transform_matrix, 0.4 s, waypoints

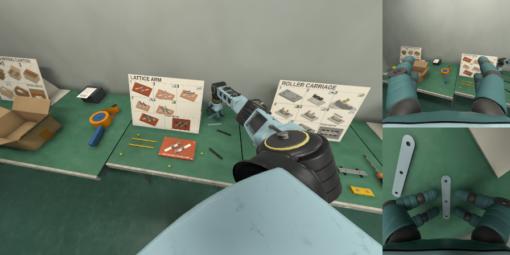R 495 -545 -7, 0 1 -100, 100 -1 0, 24, tips 19 -20 109, 19 20 109, -19 20 109, -19 -20 109. L 377 375 540, 84 -55 -7, -55 -84 -1, 112, tips 19 66 131, 19 -66 131, -19 -66 131, -19 66 131. Base. Head -38 51. Camera 113 -47 628, 49 -39 -78, -62 -78 0
right matrix: 0.011 1.000 -0.004 0.495 1.000 -0.011 0.005 -0.545 0.005 -0.004 -1.000 -0.007; gripper: 0.024; thumb: 0.019 -0.020 0.109; index: 0.019 0.020 0.109; middle: -0.019 0.020 0.109; ring: -0.019 -0.020 0.109
left matrix: 0.053 -0.547 0.835 0.377 -0.049 -0.837 -0.545 0.375 0.997 -0.012 -0.072 0.540; gripper: 0.112; thumb: 0.019 0.066 0.131; index: 0.019 -0.066 0.131; middle: -0.019 -0.066 0.131; ring: -0.019 0.066 0.131
base: 0.000 0.000 0.000
head: -0.670 0.892

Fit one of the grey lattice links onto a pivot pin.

right matrix: 0.011 1.000 -0.003 0.495 1.000 -0.011 0.003 -0.546 0.003 -0.003 -1.000 -0.008; gripper: 0.014; thumb: 0.019 -0.015 0.109; index: 0.019 0.015 0.109; middle: -0.019 0.015 0.109; ring: -0.019 -0.015 0.109
left matrix: 0.052 -0.547 0.835 0.377 -0.049 -0.837 -0.545 0.375 0.997 -0.013 -0.070 0.540
